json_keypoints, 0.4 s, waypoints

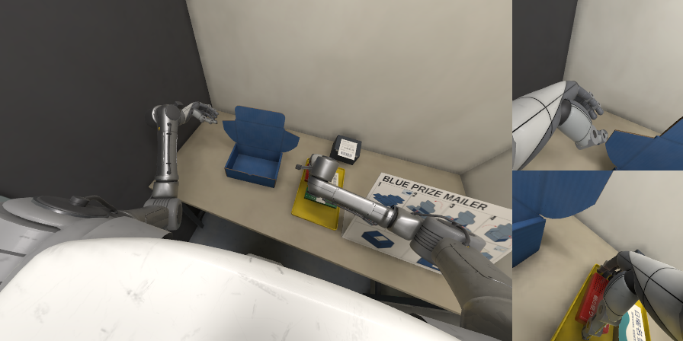R 628 -102 806, 4 0 -100, 100 -4 4, 102, tips 9 -9 133, 25 112 135, 7 105 135, -11 106 132. L 669 379 982, 32 -75 -58, -92 -39 0, 30, tips 15 -28 134, 25 -74 135, 6 -74 135, -11 -74 131. Base. Head 16 57. Camera 123 21 1498, 53 16 -84, 28 -96 0
{"right": {"points": [623.4, -102.0, 925.5, 567.6, -99.6, 803.1, 689.0, -104.3, 808.2], "thumb": [8.9, -9.4, 132.9], "index": [24.6, 111.7, 135.1], "middle": [6.5, 105.2, 135.3], "ring": [-11.4, 106.4, 131.6]}, "left": {"points": [631.1, 469.0, 1051.0, 646.2, 369.0, 981.8, 692.1, 388.2, 981.9], "thumb": [14.8, -27.8, 133.9], "index": [24.9, -73.8, 135.4], "middle": [6.4, -73.6, 135.2], "ring": [-10.9, -74.3, 130.9]}, "base": [0.0, 0.0, 0.000], "head": [0.287, 0.987]}

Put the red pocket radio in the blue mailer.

{"right": {"points": [623.4, -101.9, 925.6, 577.7, -99.9, 803.6, 678.9, -103.9, 807.8], "thumb": [9.0, 10.0, 135.5], "index": [24.6, 102.6, 137.8], "middle": [6.5, 98.2, 136.1], "ring": [-11.4, 103.5, 132.1]}, "left": {"points": [631.3, 468.9, 1051.0, 646.2, 368.9, 981.7, 692.3, 388.2, 981.8], "thumb": [14.6, -27.5, 133.9], "index": [25.0, -73.5, 135.4], "middle": [6.5, -73.2, 134.8], "ring": [-10.9, -74.2, 131.0]}, "base": [-0.2, 0.0, 0.000]}
